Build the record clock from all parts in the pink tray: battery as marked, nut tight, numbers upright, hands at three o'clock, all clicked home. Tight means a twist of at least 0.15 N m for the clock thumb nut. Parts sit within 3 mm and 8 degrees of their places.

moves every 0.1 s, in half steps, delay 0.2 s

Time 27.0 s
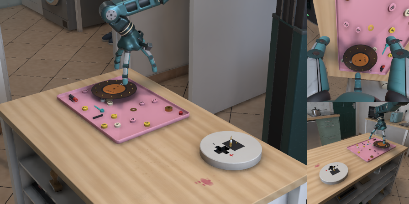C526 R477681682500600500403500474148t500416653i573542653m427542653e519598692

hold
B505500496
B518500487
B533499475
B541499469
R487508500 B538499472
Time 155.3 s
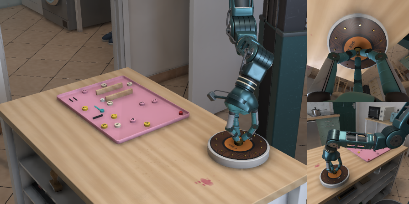C526 R562697590500600501561499579012t500486652i513507653m488507653e572640669

R499516502499548502500
R502514501502602501500
R500514500503620500500
R500512500502628501500
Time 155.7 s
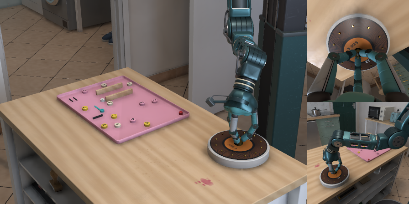C526 R562698590501600500570500572011t500486652i512507652m489507652e572639668

R500512500502630501500i501500501
R500508500502630501500
R500502500502628501500m498501502
R499494502503572502500i501501502m497502502
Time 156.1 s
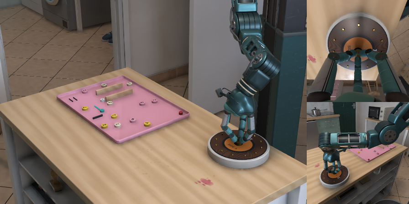C526 R562698590501600499600499503010t500486652i512507651m489506651e574632658

R499488502503482502500i502501502
R500486503502414501500
R499490504499386502500m500500499
R498496506499378502500i499500499
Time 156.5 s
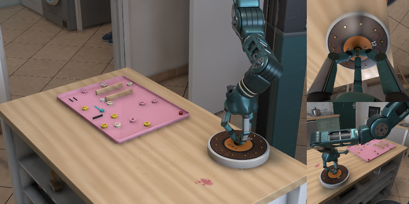C526 R562697589501600500599499488013t500486652i513507653m487508653e575629653

R498500503499374502500
R497504500500376500500
R498510499500380500500
R497512500499404502500
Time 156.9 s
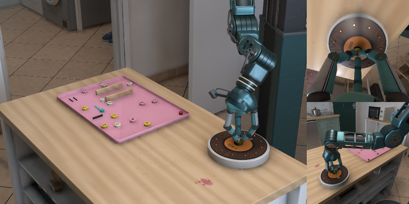C526 R562696590501600501573499568012t500486652i512507652m487507652e572639668

R497514500499482502500
R499514502500560500500
R502512501500606500500
R503512500500622500500m500500501
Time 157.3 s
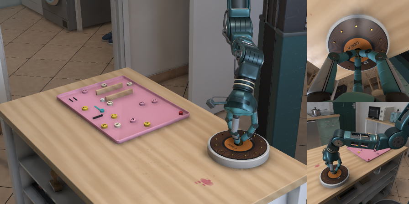C526 R561698590500600500558500582011t500486652i512507652m488507652e571640670

R501512498502628501500i501501501
R501512498502630501500i501501502
R500506500502630501500
R500500500502624501500m498501502
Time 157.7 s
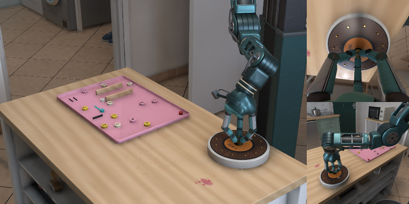C526 R561698590501600499600499510010t500486652i512507651m489506651e574632657

R500494500503554502500i502501502
R500488500503466502500i503502502
R499488504502406501500i501501500
R498490506499384502500
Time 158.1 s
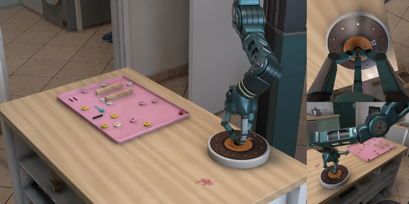C526 R562697589501600500596499473012t500486652i512507653m488507653e575626649

R498496506499376502500m500500499
R499500502500374500500
R498504499500376500500i499500500
R498510499500380500500
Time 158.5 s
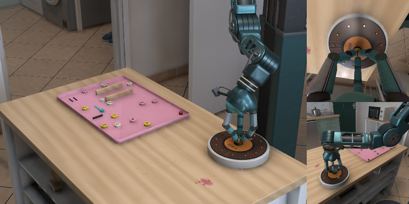C526 R562696590500600501584499554012t500486652i513507653m488507652e573637665

R497514500497416500500
R497514500497498500500
R500514503500572500500
R502514501501612498500
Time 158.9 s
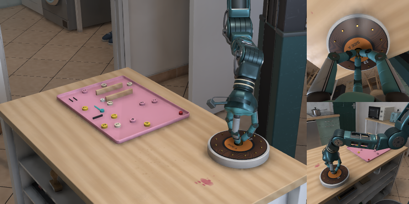C526 R561698590500600500541500591011t500486652i512507652m488507652e570641672

R503514500503626500500
R503512500502630501500i502501501m500500501
R501512498502630501500
R501506498502630501500
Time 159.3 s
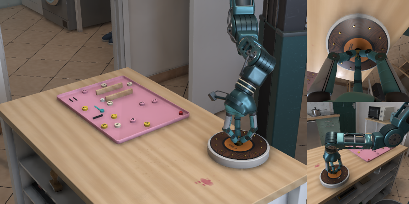C526 R561698590501600500596499527010t500486652i511506651m489507651e574634660

R500498500503614502500i502501502m498501502
R499492502503538502500i503502502
R499488502502452501500i503502502m497502502
R499488504500398500500i501500500m499501500
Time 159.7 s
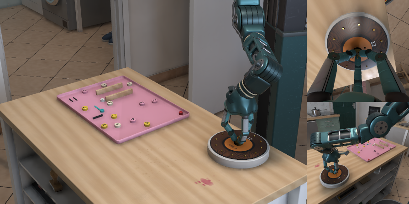C526 R562698589501600500592499460011t500486652i512507652m489506652e574624647

R498490506499380502500i499499499
R498496506499376502500m501500499
R499502502499374502500
R498506499500378500500
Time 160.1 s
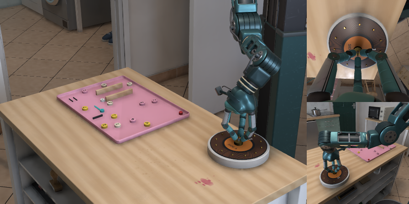C526 R562696590501600500592499539012t500486652i513507652m487507653e574636662

R498512499500382500500
R497514500
R497514500497516500500
R500514503500584500500
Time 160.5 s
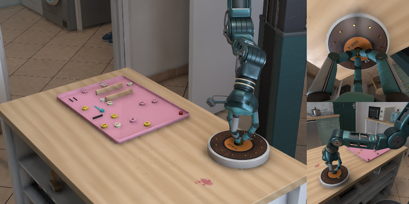C526 R561698590500600501542499591012t500486652i512507652m488507652e570641672

R502514501502616501500i500500501
R500512500502626501500
R498512499502630501500i502501502m499501502
R498510499502630501500
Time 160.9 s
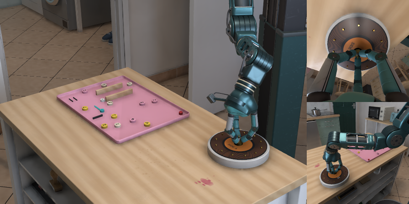C526 R562698590501600500590499544009t500486652i510506651m489506651e573636663

R500506500502630501500m497502502
R499502502503614502500i504502503
R498502503503570502500m496502503
R498502503503528502500i505503503m496502503
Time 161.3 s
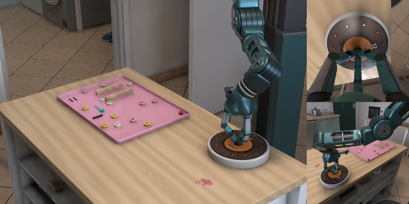C526 R562698590501600499592499461009t500486652i510506651m490506651e574623647

Rm496502502
Ri505503503
R498504503502490501500t500497500i508505502m492504502
R498502503502452501500t500491500i515508502m486508502
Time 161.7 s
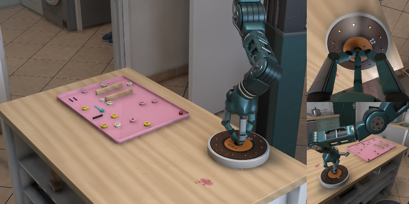C526 R562698590500600499587499450010t500486653i511506652m489506652e574620644

R499498504502416501500t500489500i518510501m488507500
R501498508502392501500i517510501m495503499
R498496506499384502500t500497500i504502500
R498498506499380502500i497498499m501499499
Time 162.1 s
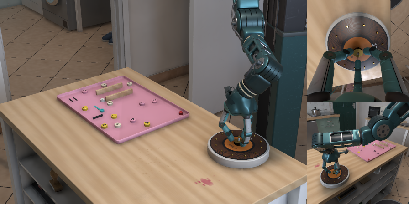C526 R562698590501600500600499498038t500475653i526515653m477514653e575630654

R498500503500380500500i494497499
R497502500500382500500
R498500499497386500500
R498504499497422500500
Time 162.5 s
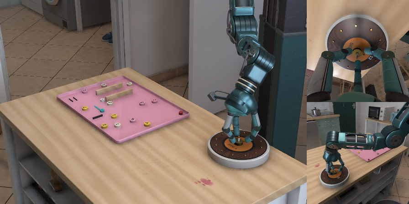C526 R562698591501600501568499573036t500475653i523513652m478513652e572639669

R497512500499464502500
R499516502500492500500
R500514500
hold
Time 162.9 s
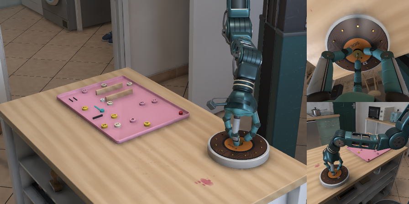C526 R561699590500600500538500592035t500475653i523513652m478513652e570641672

hold
hold
Rt500505500i496498500m504498500
hold
Rt500505500i496498500m504498500
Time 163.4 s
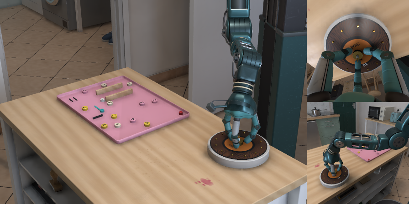C526 R561700590500600500539500592033t500476653i522513652m478512652e570641673

Rt500505500i496498500m504498500
Rt500501500i496498500m502499500
Ri496498500m500500499
Rt500505498i496498498m505497498
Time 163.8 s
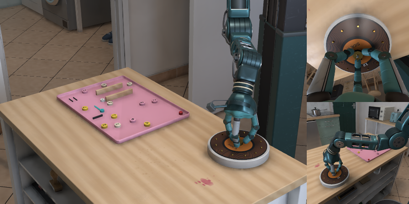C526 R561700590500600500539500592025t500480653i518510653m481511653e570641673

Rt500514494i487493493m515491493
Rt500518492i482489489m521488489
Rt500517492
Rm519489489
R499500502
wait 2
R499500502500512500500
R499500502500546500500
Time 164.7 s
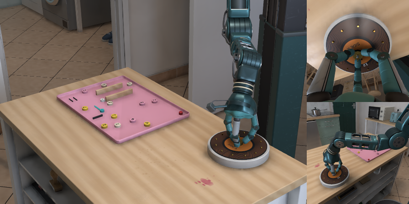C526 R561700590500600500539500592021t500481653i516509652m483510652e570641673

R500500503502574501500t500517492i482489489m520488489
R500500503502588501500t500519490i479487487m522487487
R500500503500590500500t500521489i476486485m524485485
R500500503500592500500t500522488i475485483m524485484
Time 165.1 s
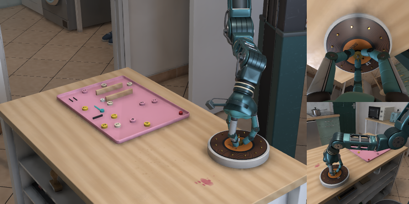C526 R561700590500600500568500574021t500482653i516509652m483510652e572639668

R500500503502592501500m524485484
R500500503502592501500
R503498502500578500500
R501498498500546500500
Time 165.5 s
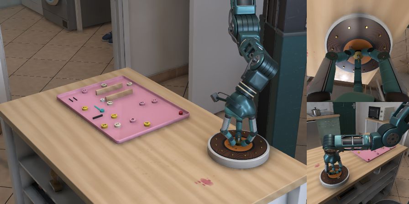C526 R561701590500600500596500527020t500483652i516509652m484510652e574634660

hold
Rt500520489m527484482
hold
Rt500512494i485492492m517489491
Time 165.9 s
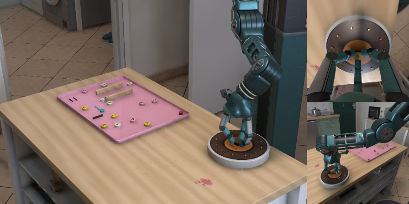C526 R561700591500600500600500493021t500483652i515509651m481511653e575630654

Rt500502499i497498499m503498499
Rt500499500i501500500m499500500
Rt500499500i501501500m499501500
Rt500499500i501501500m499501500
R501500498t500498500i501501500m498501500
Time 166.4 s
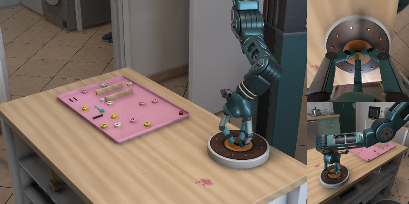C526 R561700591500600500600500492025t500481652i517510652m480511653e575629654

Rt500498499i501501499m498501500
hold
Rt500499500i500500499m500500499
Rm501500500
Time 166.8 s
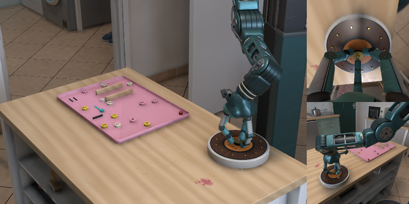C526 R561700590500600500600500492029t500479652i519511652m478513653e575629653

Rt500498501i500500501
Ri501500501
hold
Rt500499500
Ri501501500
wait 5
R501496498500454500500t500498500i501501500m499500500
R501494498500408500500
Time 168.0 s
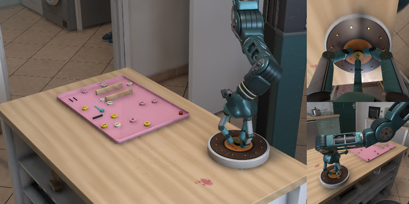C526 R561700590500600500600500492031t500477652i521512652m479512653e575629653

R502496501500382500500
R499496502500382500500
R499498502500384500500
R497500500498390499500
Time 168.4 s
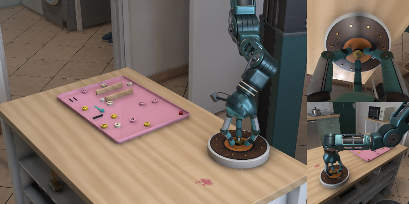C526 R562699590500600501580499560034t500475652i522512652m478513653e573638666

R498504499497426500500
R498506499499468502500
R500506500500494500500
hold
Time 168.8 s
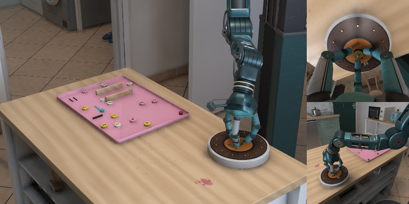C526 R562700590500600500539500592034t500475652i522512652m478513653e570641672

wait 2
R499500502
Rt500505500i496498500m505497500
hold
Rt500505500i496498500m505497499
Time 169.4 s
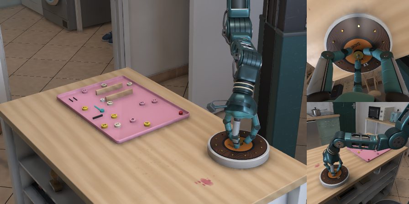C526 R561700590500600500539500592032t500476652i521512652m479512653e570641672

Rt500505500i496498500m505497499
Rt500501500i499499500m501499500
Rt500507497i491495496m510494496
Rt500515492i481489489m520489488
Rt500521488i474485482m527484481
Rt500520489i475485483m526485482
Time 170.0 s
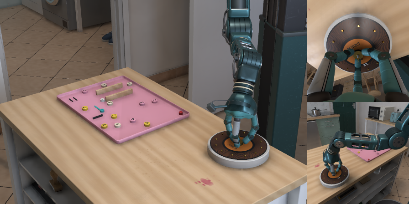C526 R562700590500600500539500592022t500481652i517510652m484509653e570641672

Rm525486483
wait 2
R499498502500516500500
R499498502500548500500
R500498503500576500500
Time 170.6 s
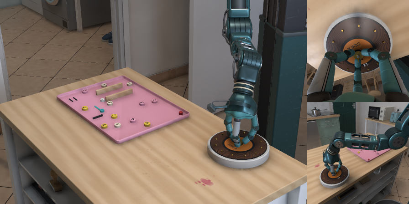C526 R562701590500600500539500592020t500482651i517510652m485509652e570641672

R500498503500590500500
R503498500500592500500
R502500497502592501500
R502500497502590501500i477487485
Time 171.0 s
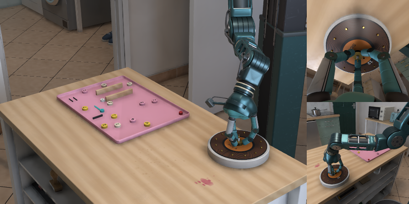C526 R561701590501600500579499561021t500482651i516509651m483510652e573638666

R498500499500592503500
R497500500500576500500
R500504503500542500500t500518491m521488487
R500508503
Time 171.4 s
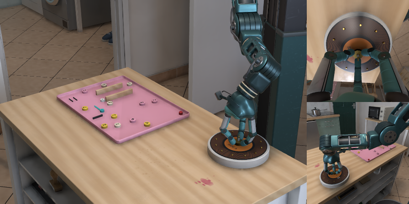C526 R561699590500600499600500503014t500487649i516509651m488507650e575630654

R500510503503504500500m521488485
hold
hold
hold
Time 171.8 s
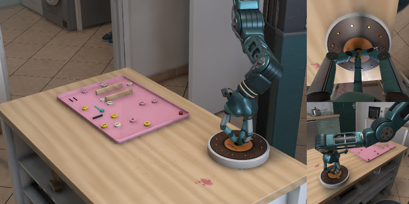C526 R561699590499600499600501493013t500487649i515509651m488507650e575629653

Rt500512493i479488487m519489487
Rt500504497i488493493m510494494
Rt500494502i500500499m497502501
Rt500490503i505503502m491505502
Rt500488504i506504503m490506503
Rt500487504i507504503m490506503
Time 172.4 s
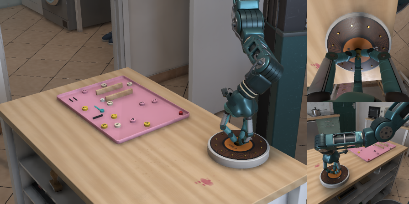C526 R561699590500600500600500492014t500486649i515509650m488507650e575629653

Rt500486505i506503502m497502501
Rt500494502i502501500
Rt500501500m501499500
Rt500503500i499499500
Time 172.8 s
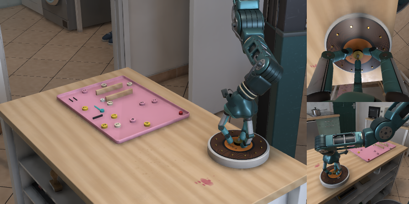C526 R561700590500600500600500491035t500474653i521512653m478513653e575629653

Rt500503499
Rt500503499
hold
hold
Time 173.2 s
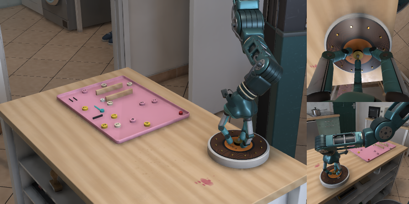C526 R561700590500600500600500491032t500476653i521512653m479512653e575629653

Rt500499500
R500500500500494500500t500498500i501500499m499501500
R501498498500458500500
R501494498498414499500
R500494500498388499500i501500500
R498496503500382500500
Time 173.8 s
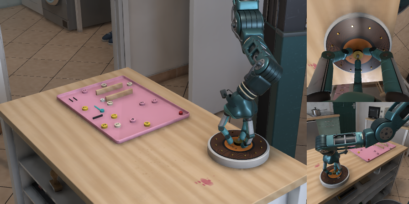C526 R562700590500600501600500502033t500475652i521512652m479512653e575630655

R498498503499384502500
R499500502497388500500
R498502499497422500500
R498506499
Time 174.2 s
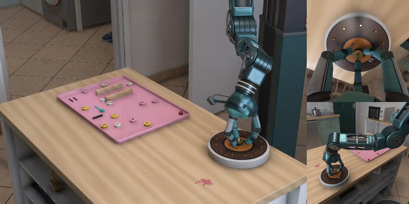C526 R562699590500600501568499574034t500475652i522513652m478513653e572639668

R500506500500492500500
hold
hold
hold
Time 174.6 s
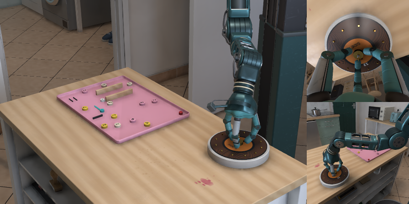C526 R562700590500600500538500592034t500475652i522513652m478513653e570641672

Rt500502500i500500501m502499500
Rt500505500i497498501m505497500
Ri496498500
Rt500505500i495497500m505497500
Rt500505500i495497500m505497500
